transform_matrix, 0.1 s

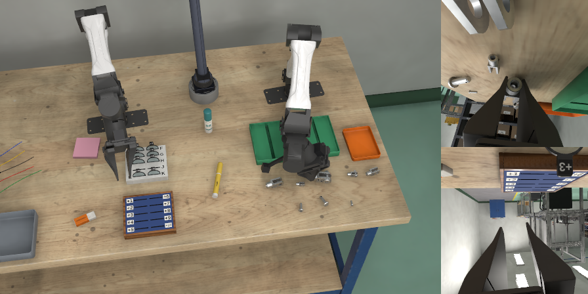R 358 -292 107, 88 5 -48, -13 98 -14, 32. L 411 250 15, 18 54 -82, -95 32 0, 20. Camera 1292 -172 1394, -60 10 -79, 20 98 -2
right matrix: -0.461 -0.131 0.878 0.358 -0.188 0.981 0.048 -0.292 -0.867 -0.143 -0.477 0.107; gripper: 0.032
left matrix: -0.261 -0.948 0.184 0.411 -0.777 0.319 0.542 0.250 -0.573 -0.001 -0.820 0.015; gripper: 0.020

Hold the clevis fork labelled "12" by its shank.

left matrix: -0.261 -0.948 0.183 0.411 -0.778 0.319 0.541 0.250 -0.572 -0.001 -0.821 0.015; gripper: 0.010
